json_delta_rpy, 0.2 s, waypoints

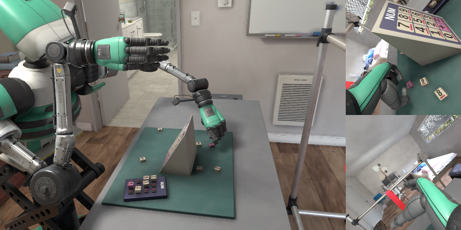R 498 8 440, 55 83 -13, 84 -53 15, 96, tips 15 -12 123, 21 106 124, 4 106 125, -13 107 122, -28 104 102. L 589 269 36, 19 14 -97, -59 81 0, 12, tips 17 -27 107, 17 -66 108, 6 -44 74, -10 -40 66, -21 -39 59. Camera 837 -592 575, -39 81 -43, 91 42 -4

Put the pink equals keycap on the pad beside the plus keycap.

{"right": {"position": {"x": 0.5, "y": 0.2, "z": 0.2}, "rotation": {"roll": -0.2, "pitch": 0.6, "yaw": -0.3}}, "left": {"position": {"x": -1.1, "y": 0.2, "z": -14.4}, "rotation": {"roll": 0.3, "pitch": 0.4, "yaw": -0.8}, "thumb": {"thumb_x": 0.9, "thumb_y": 0.2, "thumb_z": 0.1}, "index": {"index_x": 0.1, "index_y": 0.5, "index_z": -0.1}, "middle": {"middle_x": 0.0, "middle_y": -0.3, "middle_z": -0.6}, "ring": {"ring_x": 0.0, "ring_y": -0.1, "ring_z": 0.1}, "little": {"little_x": -0.3, "little_y": -0.7, "little_z": -0.6}}}
